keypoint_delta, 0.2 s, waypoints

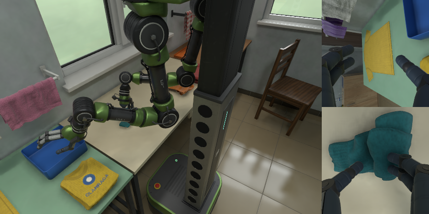R -226 780 932, 4 99 14, 27 -14 95, 40, tips 0 -29 146, 12 28 147, -12 28 147. L -455 592 501, -86 44 -24, 37 88 29, 70, tips 0 44 146, 12 -44 147, -12 -43 147. Base. Camera 979, -2 62 78, 100 3 0

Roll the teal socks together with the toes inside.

R504481512493496480491508472t500500500i500500500m500500500 L500500500502504501499496498t500500500i500500500m500500500 B500500500
